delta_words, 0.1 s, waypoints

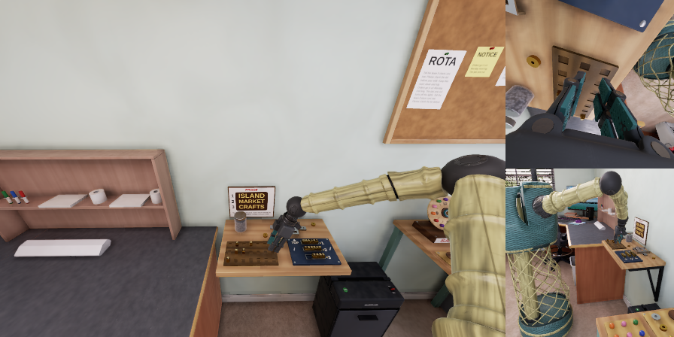R 99 651 573, -37 93 -2, 2 -1 -100, 27. Base. Camera 728, 0 41 91, 100 0 0

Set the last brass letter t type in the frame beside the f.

R left 73 away 7 tipaway 0 B500500500
